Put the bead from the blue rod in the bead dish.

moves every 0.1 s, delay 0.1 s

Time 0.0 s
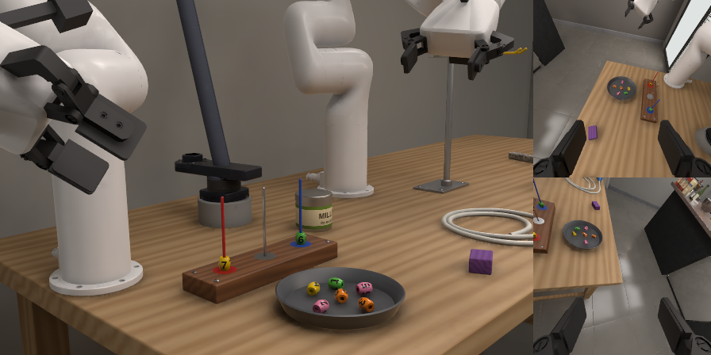C512 R470521364579559519549459423089e393451450 L562507472449554433417490556089e537437595

hold
Le495500497
Le487499491
Le481499486
Le479500485
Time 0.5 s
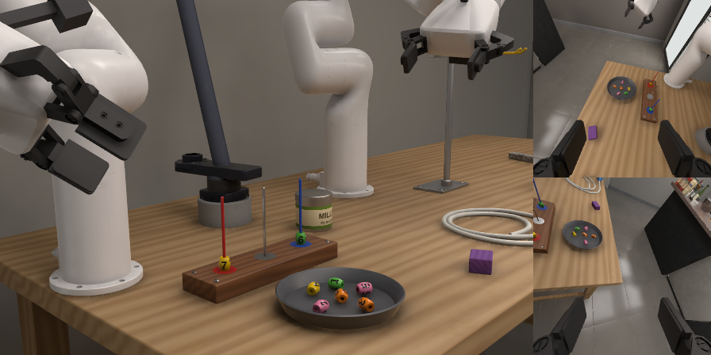C512 R470521364579559519549459423089e393451450 L562507472449554433417490556089e533437592

Le479501484
Le479502484
Le478503483
L495503501500500500460e478504487
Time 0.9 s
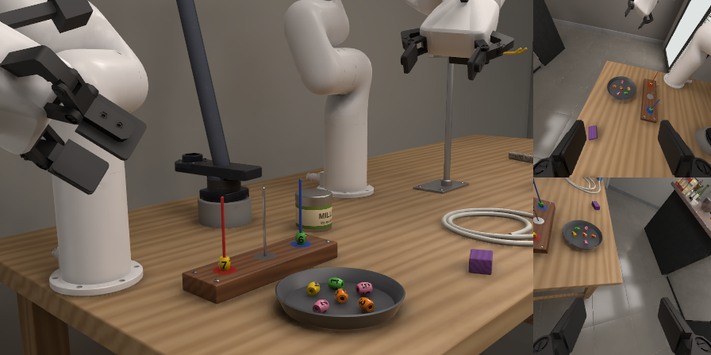C512 R470521364579559519549459423089e393451450 L562507472449554433417490555089e525438586

L485511502501499499460
L472522503503497498460
L461531504504496497500
L454536505505495496460
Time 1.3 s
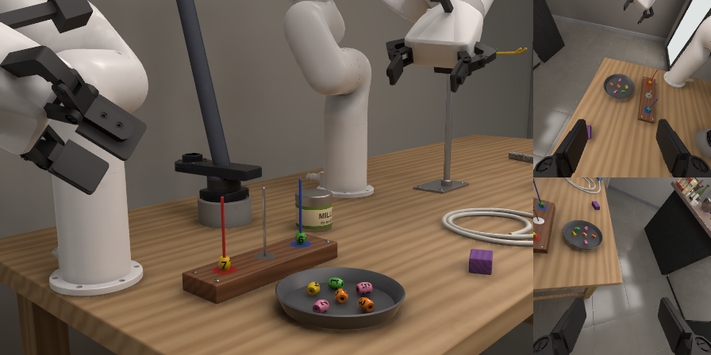C512 R470521364579559519549459423089e393451450 L550516473452558434415490552074e517440588

L453539506505494495460
L453539505506494495468e480515522
L453540505506493494500
L455540503507493494500
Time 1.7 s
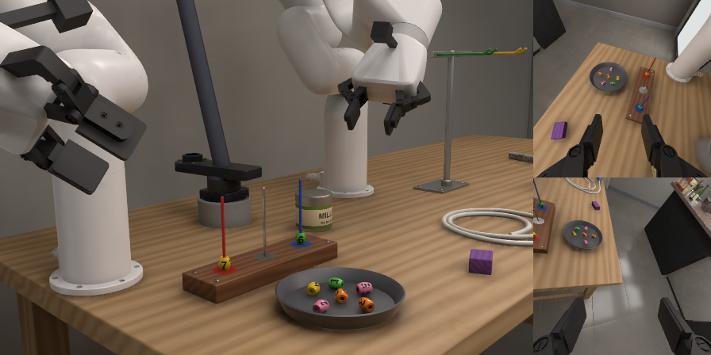C512 R470521364579559519549459423089e393451450 L534529475461565435411492545043e509445595

L455542502508492493500
L459541499509491492500
L464538497509490491500e497496476
L474531495509490492500e496497472
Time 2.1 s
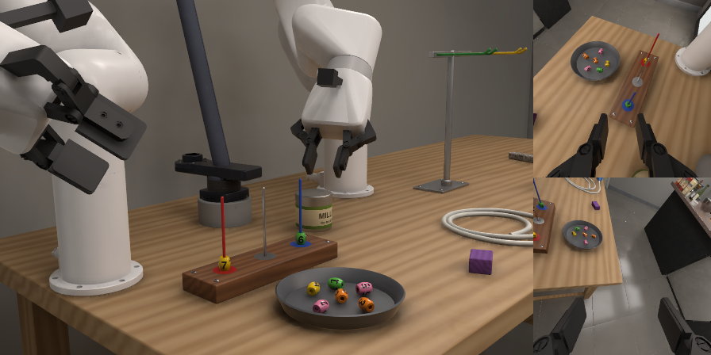C512 R470521364579559519549459423089e393451450 L518546475475576439406496534038e509445591

L484521495507493494500e498497475
L493510495504495496500
hold
hold
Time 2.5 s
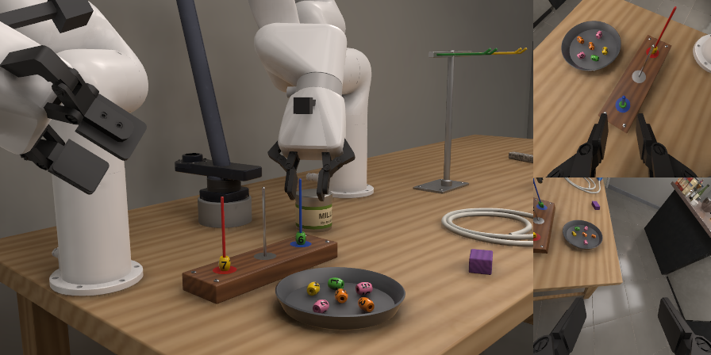C512 R470521364579559519549459423089e393451450 L514551473485581443404500527038e508444584

L500500500
hold
L499501499
L499506495
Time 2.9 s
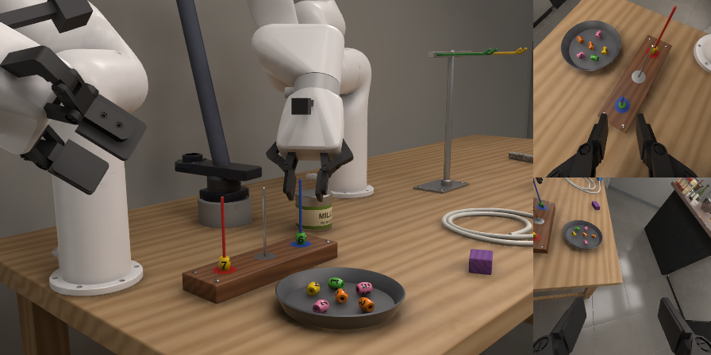C512 R470521364579559519549459423089e393451450 L514552473485581443404500526038e507444584

L497513491
L496519487
L496522485500501500500
L496521486
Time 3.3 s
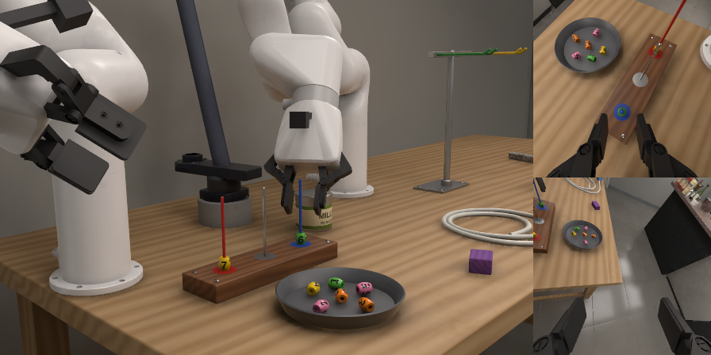C512 R470521364579559519549459423089e393451450 L512558469484581443404500527038e498450578

L497519488
L497514491
L498509493e493507491
Le498502494
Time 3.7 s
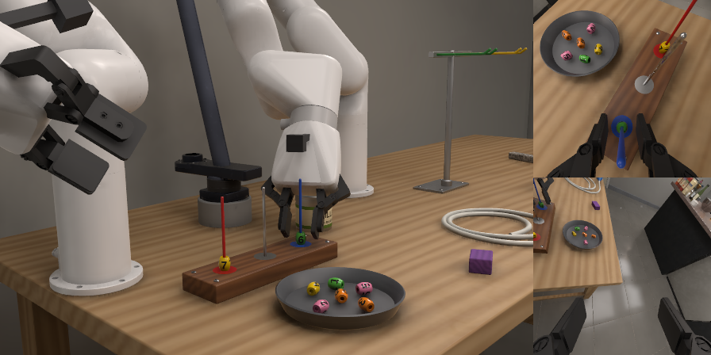C512 R470521364579559519549459423089e393451450 L511564465484581443404500527038e491456573

L500501499500500501500
hold
L501500500
hold
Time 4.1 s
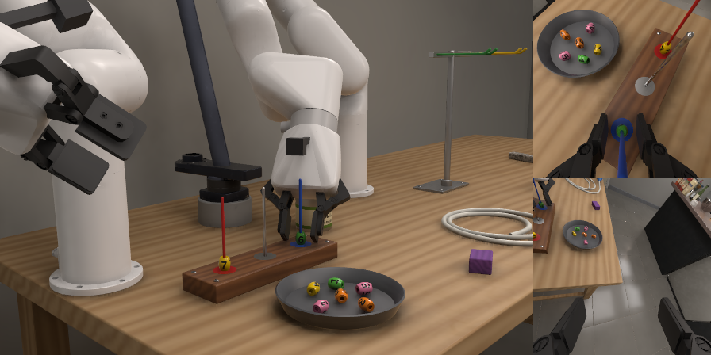C512 R470521364579559519549459423089e393451450 L511565464484581443404499527038e492456572

L500500500500500500471
L501500500
hold
hold
hold
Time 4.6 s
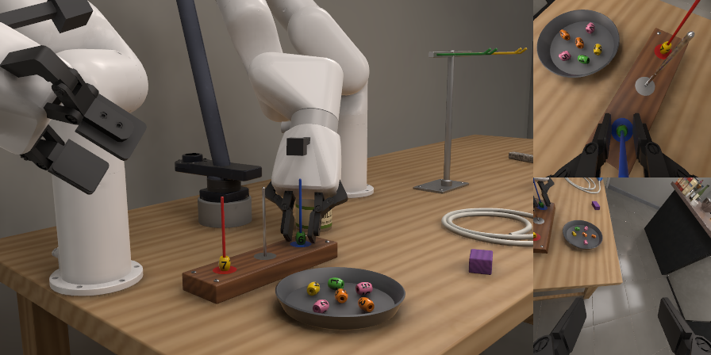C512 R470521364579559519549459423089e393451450 L511565464484581443404499527021e492456572

hold
hold
hold
hold
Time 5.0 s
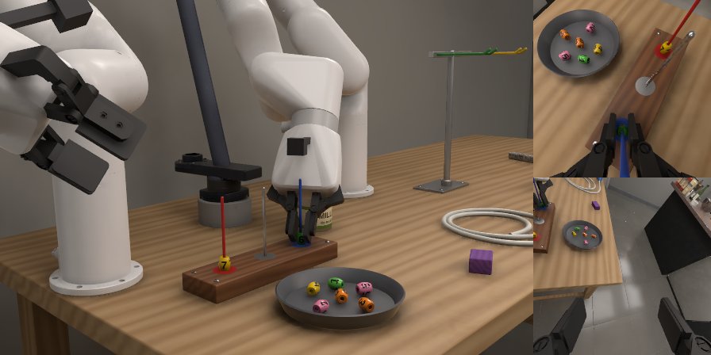C512 R470521364579559519549459423089e393451450 L511565464483581443404499527015e492456572

hold
L500495500
L500483500
L500471500
L500464500
L500462500
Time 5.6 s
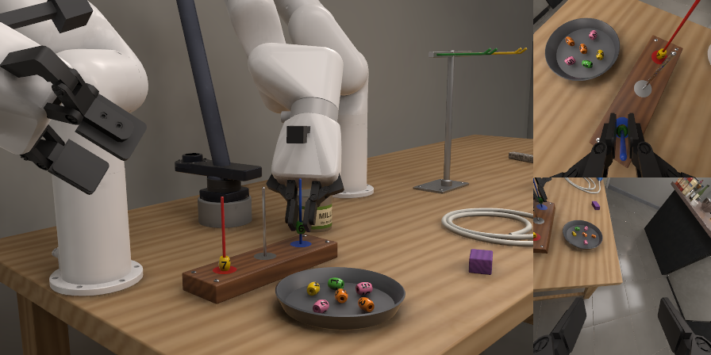C512 R470521364579559519549459423089e393451450 L511557464483581443404499527015e500448576

L500461500
L500462499
L500464497
L500469491500500500500
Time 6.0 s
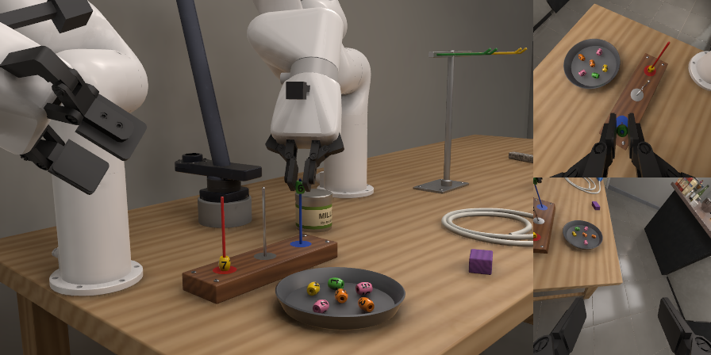C512 R470521364579559519549459423089e393451450 L511542464484581443404500527015e512442583

L500477481
L500490471500499500500
L500501463500498500500e503498461
L499510457499497500500e495504453
